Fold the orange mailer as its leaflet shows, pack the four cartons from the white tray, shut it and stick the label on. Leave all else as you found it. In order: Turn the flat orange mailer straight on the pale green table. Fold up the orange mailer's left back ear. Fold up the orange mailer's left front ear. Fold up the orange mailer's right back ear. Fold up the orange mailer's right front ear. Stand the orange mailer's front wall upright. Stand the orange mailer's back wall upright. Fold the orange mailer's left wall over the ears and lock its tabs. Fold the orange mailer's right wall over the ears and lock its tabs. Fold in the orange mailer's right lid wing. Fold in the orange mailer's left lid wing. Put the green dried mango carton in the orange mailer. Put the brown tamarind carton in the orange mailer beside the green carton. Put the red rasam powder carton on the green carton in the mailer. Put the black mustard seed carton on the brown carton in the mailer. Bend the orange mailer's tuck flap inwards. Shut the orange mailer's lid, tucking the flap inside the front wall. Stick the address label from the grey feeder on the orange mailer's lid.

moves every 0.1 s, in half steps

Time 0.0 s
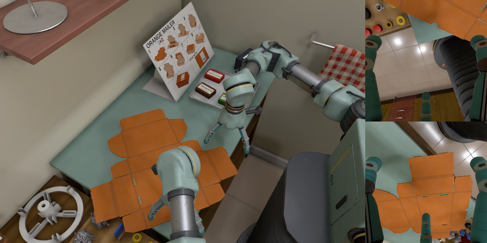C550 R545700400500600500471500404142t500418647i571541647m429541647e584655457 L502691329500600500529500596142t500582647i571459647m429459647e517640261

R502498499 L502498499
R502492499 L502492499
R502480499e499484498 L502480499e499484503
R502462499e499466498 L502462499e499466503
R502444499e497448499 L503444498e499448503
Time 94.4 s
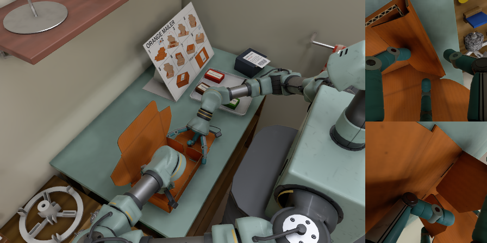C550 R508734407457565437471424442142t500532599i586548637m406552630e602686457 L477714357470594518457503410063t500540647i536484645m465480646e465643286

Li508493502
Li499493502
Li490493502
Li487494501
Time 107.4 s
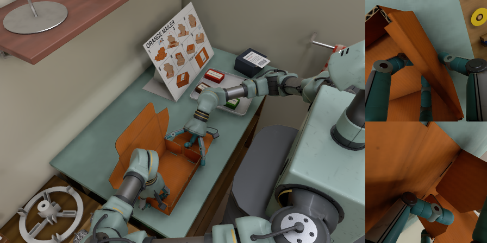C550 R506734405460565436470424442142t500532600i590546636m401553627e598687456 L478728356502600504451504413036t500530647i520488647m479488646e466650287

Rm498497500 Lt500497500m499500501
R498516489m502502501 L503500501t500496500
Rm503504501
Lt500495499
R498508489
R498496492497498502500 L503500501502498499500t500494499
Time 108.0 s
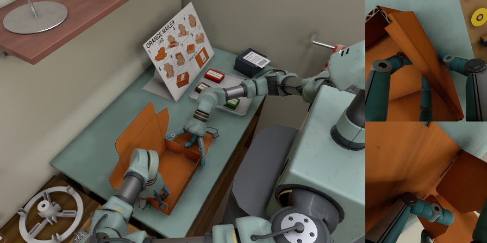C550 R506734405461566436470425441142t500532600i590546636m402555627e597687456 L478728356503600504451504413037t500530647i522487647m478488647e466650287

R496488490m502501500 L504500500t500494498
R494488487m502503500 Lt500494498
R493492485497498502500i497501501m504503501 Lt500494498
R494496483t500499500i497500502m506504502 Lt500494498
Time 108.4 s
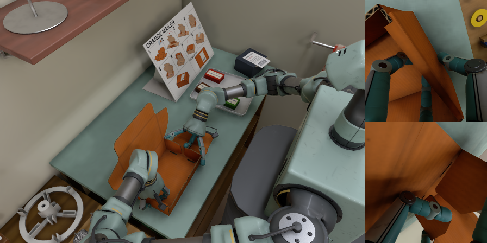C550 R505733404461565435471424442142t500530603i591547635m403556627e597687456 L478729356503600504452505412037t500529647i522487647m478488647e466650286

R495502484i496500503 Lt500493498
R498508485t500500499m505504501
R498514489 Lt500491498
R499520491 L504498502
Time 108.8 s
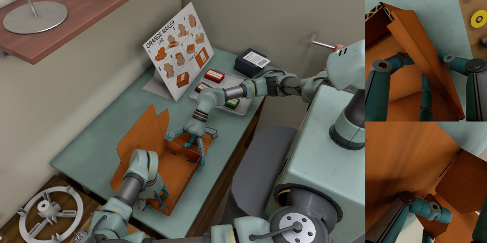C550 R505733403460564434471423443142t500530601i591547635m407556630e597687455 L478729355503600504452505412038t500530647i522487647m478488647e466650286

R500522493m496498498 L503500501t500490497
Ri496500502m495496498 Lt500489497
R499518491t500498504i497501502m495495499
Rt500498504i496501503m498498500 Lt500489497
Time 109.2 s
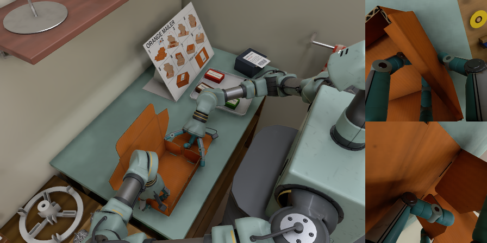C550 R505734403460565435472424442142t500532599i591546635m403551629e597687455 L478729355503600504452505412037t500529647i522487647m478488647e466650286

Rt500498503m501502500
Ri495500503m503507500 Lt500490496
Lt500490496
R499518491m502504499 L504502502498500501500t500499497i508495500m492495500
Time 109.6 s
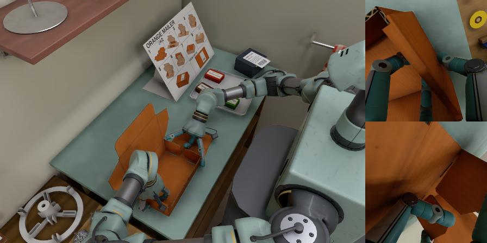C550 R505734404461565435471424441142t500533598i592547635m402556627e596687455 L478729355503600504452505412036t500528647i522487647m478488647e466650286

R501522495496498500500m503504500 L501508495493500504500t500506498i512493500m489493500
R502526496m503504500 L498512489491500505500t500508498
R503530498m506503503 L494512483t500508499
R503530498m506502503 L489510478t500505501
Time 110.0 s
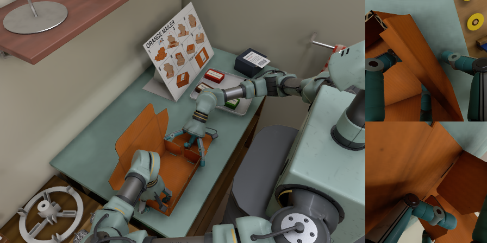C550 R505735404461565435471424441142t500535595i591548635m404557627e596687455 L478730354500600500452501412059t500537645i533481647m468481647e466650288

Rm505501503 L487506475t500503502
R504528500 L487502475
R505528501 L487500475i500501500
L488498477m499500500
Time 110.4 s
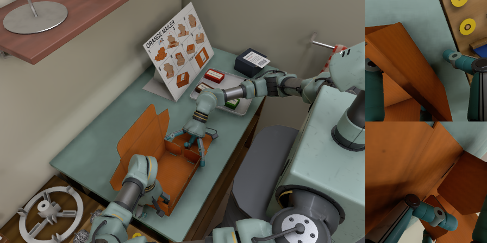C550 R505735404461565435471424441142t500535594i591548635m405558628e596687455 L476731350500600500452500412061t500539646i533480647m467481647e466650284

R507528503 L486496478
L490496483
hold
R507526503 Li500505499m500504500
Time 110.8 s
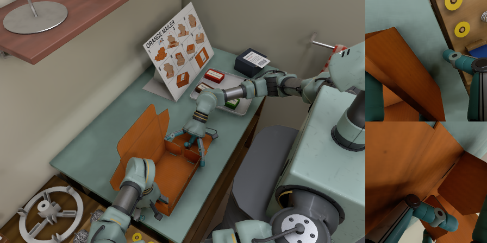C550 R505735404461565435471424441142t500536593i591548635m406558628e596687455 L475730348500600500452501412065t500539647i534476647m466476647e466650282

hold
Li499507499m500506499
Li499508499m500507499
Li499509499m500508499
R505526501 L501490502501498506500t500509500i507505499m492504500
R504526500 L506476513506496513500i509505499m490504499
R503526498 L510460520512492523500t500507500i510505499m489504499
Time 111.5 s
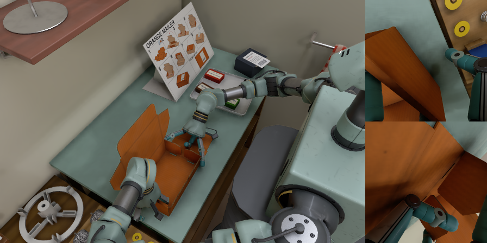C550 R505735404461565435471424441142t500536593i591548635m405558628e597687455 L475730348498600501452500412073t500545647i537477646m462477647e466649282

L512450523518490533500i507504499m492503499
L509442518524488539500i504501500m496501500
L505440509526488543500i499497501m501498501e496474486
L498444497527488540500i497496501m504497501e499478479
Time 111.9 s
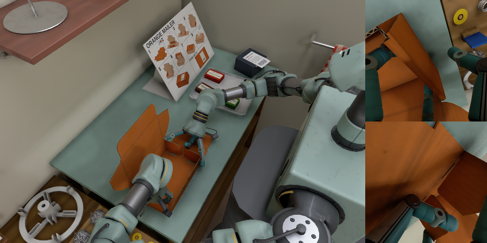C550 R505735404461565435471424441142t500536593i591548635m406558628e596687455 L476722351480597511457501410081t500547647i544480646m455480646e466647281

L494458487521490531500m504497500e501482478
L491476482515494521500i498498500
L489490478m501499500
L489498481504498507500
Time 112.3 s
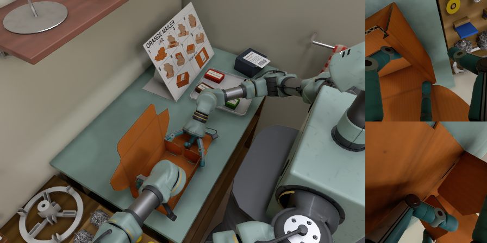C550 R505735404461565435471424441142t500536593i591548635m406558628e596687455 L474717349466592519461504408078t500547647i541477647m459477646e466644277

L492502486
L495508491
L497514495
L498520497
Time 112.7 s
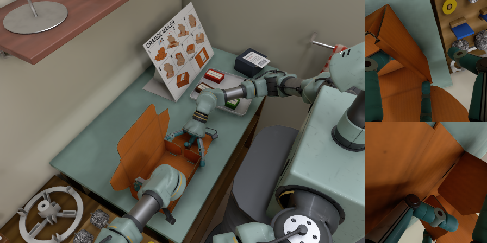C550 R505735404461565435471424441142t500536593i591548635m406558628e596687455 L473717348464591520461505408079t500547647i541475646m459476646e466645275

L498524497e501510502
L498526497i500502500e500504507
L496528498m502501501e497496511
Rm496497499 L496528498i500503500m503501502
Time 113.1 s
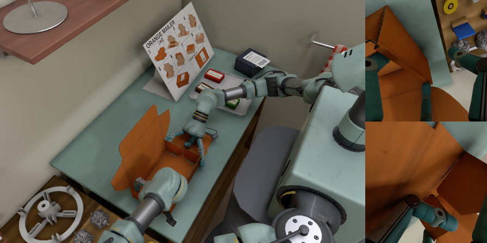C550 R505735404461565435472424441142t500536593i589548636m406558628e596687455 L474718347462590522461506408081t500547647i541475646m457475645e466645274

Rm494494498 Lm504502502
Ri499500501m494494498 L497514499m505502503
Ri499500500m498498500 L497498502
Rm502502501 L500484512490500492500i500502500m508502503
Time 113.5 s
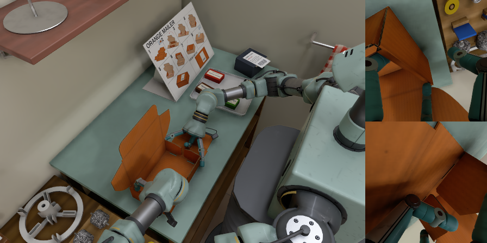C550 R505735404461566435472425441142t500536593i589548636m400553626e596687455 L474718347462590522461506408081t500547647i541476647m455476646e466644275

L508474525486502485500m508502502
L513474529485504483500i499502500
L515478524i499500500m503500500
Li500499500m498499499
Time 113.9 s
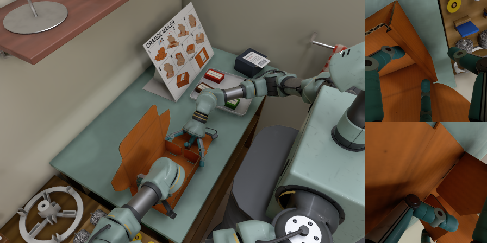C550 R505735404461566436471425440142t500536593i588547636m403555628e596687455 L475715351468593517460503409075t500547647i541478647m463478648e465641280

L505494504498500497500m497499499
Li500499500m497499499
hold
hold
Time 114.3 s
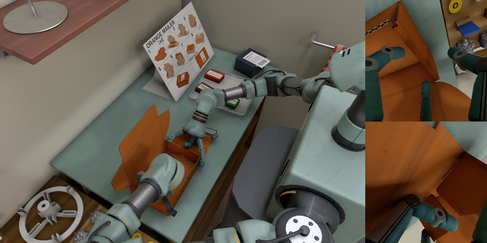C550 R505735404461566436471425440142t500536593i588547636m403555628e596687455 L476715351470594517460503408078t500547647i541477647m460476647e465641281

hold
hold
L499500503
hold
hold
L499500503
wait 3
L502490508491504489500
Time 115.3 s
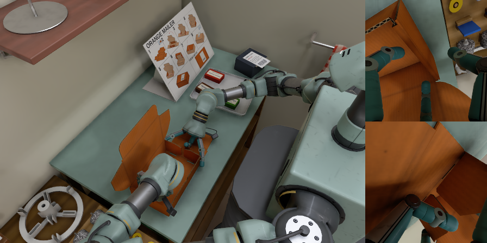C550 R505735404461566436471425440142t500536593i588547636m403555628e596687455 L475715352470594517460503408078t500547647i541477647m460476647e465641281

L506480513482506478500
L508470521474510469500e495460545
L512466528473510463500
L521462539481512460500
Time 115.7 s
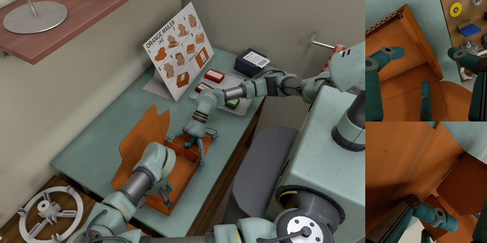C550 R505735404461566436471425440142t500536593i588547636m403555628e596687455 L477712353482598507456499410078t500547647i541477647m460476647e464637286

L530462552491512459500
L539466563509510462500
L544470569524506467500
L548478574536502471500
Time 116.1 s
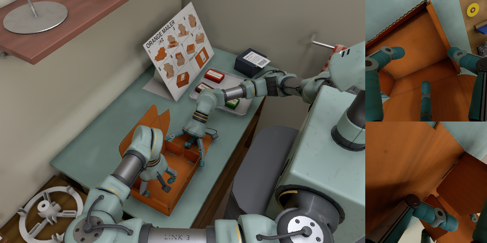C550 R505735404461566436471425440142t500536593i588547636m403555628e596687455 L482707362503600507452508413078t500547647i541477647m460476647e464636291

L548488574541500475500
L540524565537500480500
L528562551528500485500
L514594534518500491500e513580499
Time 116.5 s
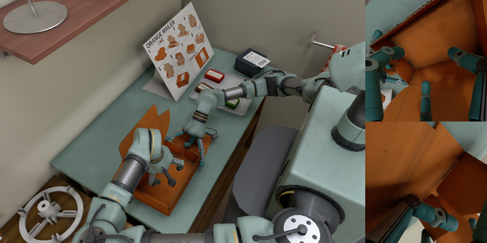C550 R505735404461566436471425440142t500536593i588547636m403555628e596687455 L489709373514596526454530416078t500547647i541477647m460476647e465646289

L504604518
L499594510
L498576504
L498554501
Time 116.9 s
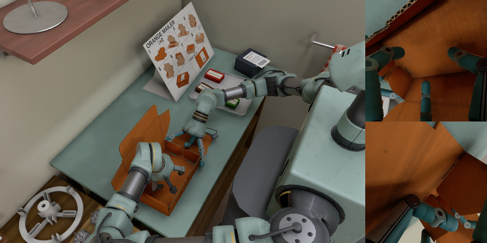C550 R505735404461566436471425440142t500536593i588547636m403555628e596687455 L490723375516594530455534418078t500547647i541477647m460476647e467656290

L498538501
L500528500
L500524500
L500528500
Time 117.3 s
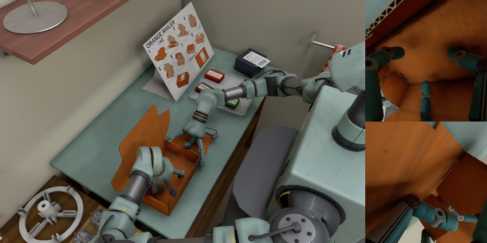C550 R505735404461566436472425440142t500535593i588547636m403555628e596687455 L489727375516594530455533417077t500545646i541477647m460476647e468658290

L501532502t500503501
Rm501501500 L502532503
Lt500506503
Ri500501500 Lt500508503
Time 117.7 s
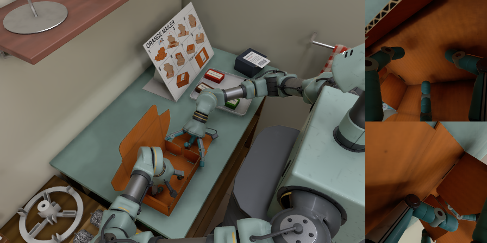C550 R505735404461566436472425440142t500535593i588547636m404555628e596687455 L489728374514595528455531416074t500541644i541477647m460476647e468658291

Lt500510504
Ri499501500 Lt500511504
Ri499500500 Lt500512504
Ri499500499 Lt500513504
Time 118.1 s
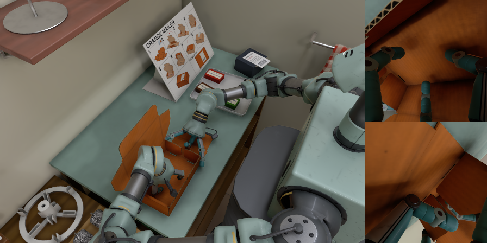C550 R505735404461566436472425440142t500535593i588548636m404556628e596687455 L489728374514595527455530416075t500542645i541477647m460476647e468658292

Lt500514504
R497502502500500500500i500501499 L497502502500500500500t500515503
L497502502t500515503
R498502504 Lt500516502
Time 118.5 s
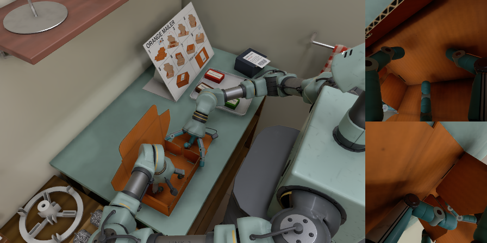C550 R505735404462567436471426439142t500534596i588548635m404555628e596687455 L489727375513596525455529416076t500545647i541477647m460476647e468657293

R500504504m500501500 Lt500515501
Ri498500501
Lt500512500
Ri497500501
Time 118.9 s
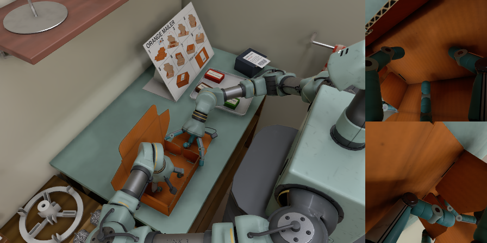C550 R504735404461567436472426439142t500532598i588548635m403556628e596686456 L489727376513596526455529416079t500548648i541477647m460476647e467657293

Rm501499500
hold
Lt500511499
Rm499501499 Lt500510499
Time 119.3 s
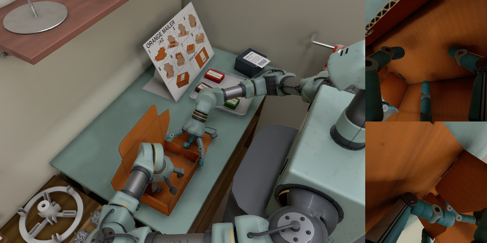C550 R504734404461566436472425439142t500532598i587548635m406554630e596686456 L489727376513596526454530416079t500549647i541477647m460476647e468657292

hold
R504510500i498500500 L500510493t500509500
R505520497495500499500m498501498 L500518493504500495500
R507528496492500498500m499500500 L502526492507502493500t500509500
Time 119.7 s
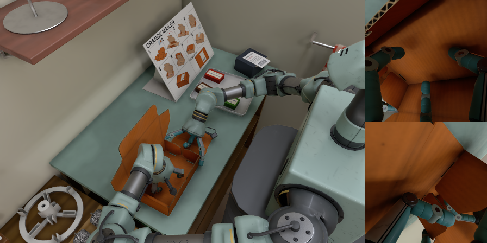C550 R504735404461566436473425440142t500533598i585547635m403556627e596687455 L489727375514595527455530416078t500548646i541477647m460476647e468657292

R507530496i498500501 L502526492t500508501
L503526493
L502526496504500495500
Rm499501498
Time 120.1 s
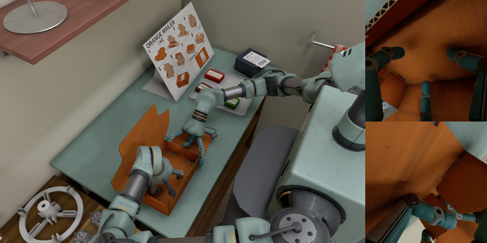C550 R505735405461566436472425440142t500534595i585548635m402556627e595687455 L488728375514595528454532417076t500545645i541477647m460476647e468658291

hold
Rm499501499
R507516493m501499501
R507488493494502501500m502499502 Lt500512503
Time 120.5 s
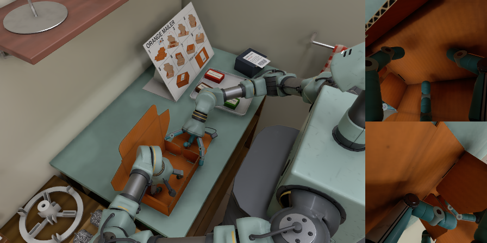C550 R505735405462566436472425440142t500534595i585548635m402556627e595687455 L488728375514595528454531417076t500544645i541477647m460476647e468658291

R513464502
R528454530 L506524499
R537452561 Lt500513503
R546460582 Lt500514503
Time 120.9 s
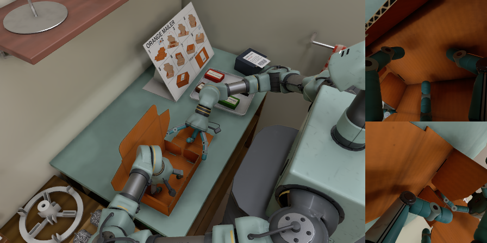C550 R509729409461565435472424441142t500530602i584548636m404555628e600684458 L488728375514595527455531416076t500544646i541477647m460476647e468658291

R543466579499500503500
R531478554
hold
hold
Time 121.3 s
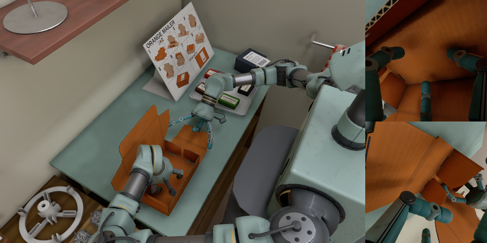C550 R513726418460564435473423442142t500530602i584548636m404556628e606680461 L488727375514595527454530416077t500545646i541477647m460476647e468658291

Lt500513502
hold
L499498498500500500500
Lt500514502
hold
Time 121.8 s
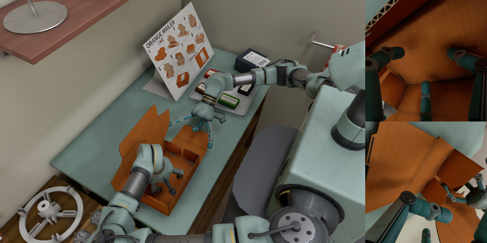C550 R513726418460564435473423442142t500530602i584548636m404556628e606679462 L488727375513596526454529416078t500547648i541477647m460476647e468657292

hold
Lt500510500
Lt500507499
Lt500506499
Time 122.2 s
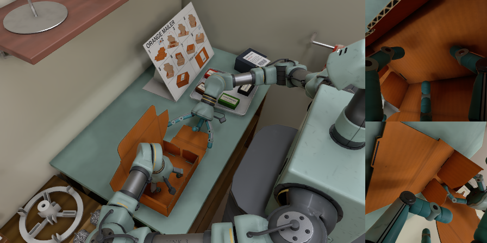C550 R513726418460564435473423442142t500530602i584548636m404556628e607679462 L488727375513596526454530416081t500551648i541477647m460476647e467657292

Lt500505499
Lt500504500
L502506496t500503500
L505516497505500497500t500501500
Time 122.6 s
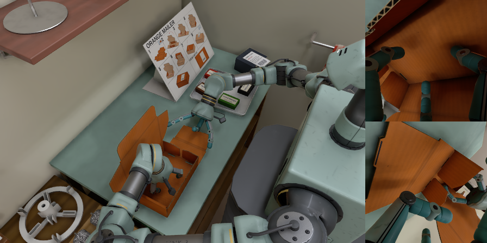C550 R513726418460564435473423442142t500530602i584548636m404556628e607679462 L488727375513595527454530416081t500552647i541477647m460476647e468657291

R502500499 L507526496507500493500
L509530495t500499500
Lt500499501
L511528498506502494500t500499502
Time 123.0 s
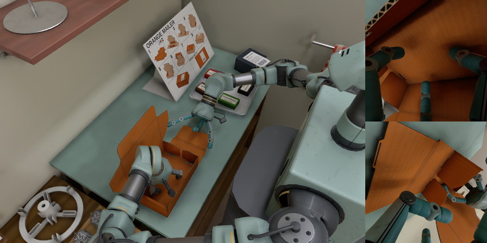C550 R513726418460564435473424441142t500530602i584548636m404556628e607679462 L487727374514595528455531416079t500548645i541477647m460476647e468658290

hold
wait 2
Lt500501503
hold
R501498502 Lt500500503
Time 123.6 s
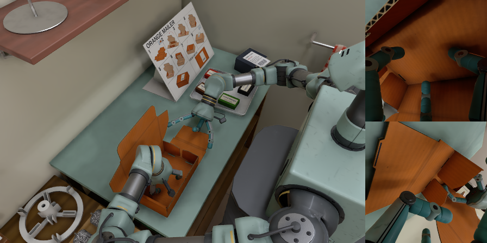C550 R513726418460564435473424442142t500530602i584548636m404556628e606679462 L487727374513595527454530416078t500547646i541477647m460476647e468657291

R502498503
hold
hold
hold
hold
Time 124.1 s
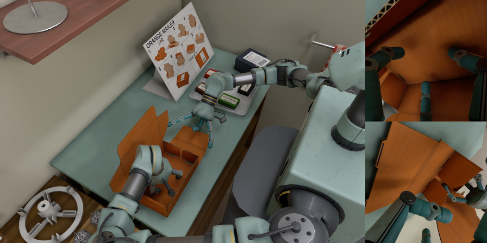C550 R514726418460564435473424442142t500530602i584548636m404556628e607679462 L487727374513596526454529416078t500547647i541477647m460476647e468657291

R506494510499500498500t500477529i475487511m532482519
R511490522497500499500t500440545i471484511m536479519 Lt500500502
R515486533496500498500m531482514
R517484536t500461518i484491502m517490503
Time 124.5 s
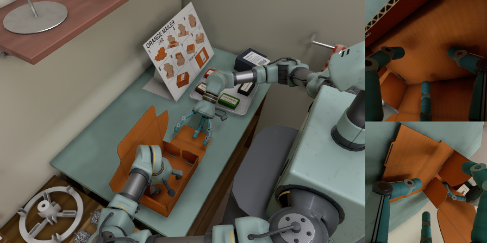C550 R515725421460564434472423442092t500477645i558533647m437536646e608678462 L487727374513596526454529416078t500547647i541477647m460476647e468657291

R518484538496500498500i489494501m512493501
R518484538i490494500m511493500
R517484536496500498500i489494500m511493500
R517484536i490494500m511494500
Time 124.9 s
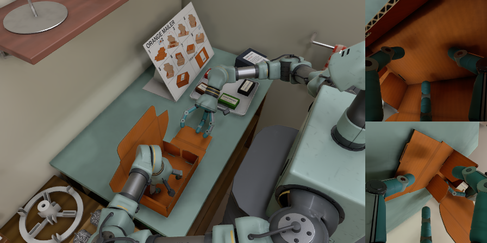C550 R518723427461563433471422444077t500471646i545526647m450528646e610676464 L487727374513596526454529416078t500547647i541477647m460476647e468657291

R517484536496500498500i490494500m511494500
R517484536i490494500m511494500
R518486538496500498500i490494500m511494500
R517488536i489494500m510494500 Lt500499502
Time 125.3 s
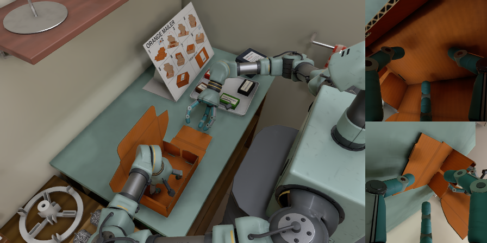C550 R521721432462562432471422445058t500470647i534519647m463522646e612673465 L487727374513596526454529416078t500547647i541477647m460476647e468657291

R513502529497500499500i491495500m510494500
R510514520i495497500m510494500
R506516510t500502499i497499499m502499499
R503512505t500508497i490494496m508495497 Lt500499501
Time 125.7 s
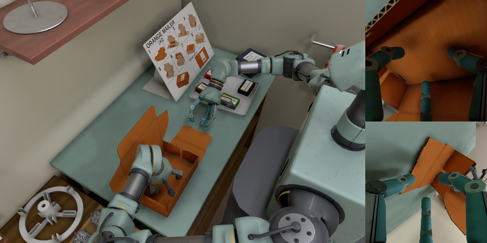C550 R522722435462562431471421446046t500471646i527515646m471516646e613673465 L487727374513596526454529416078t500547647i541477647m460476647e468657291

Rt500501500i498499500m501499500
R500502500t500504499i493496498m508495498
Rt500495502i504502502m500500502
hold
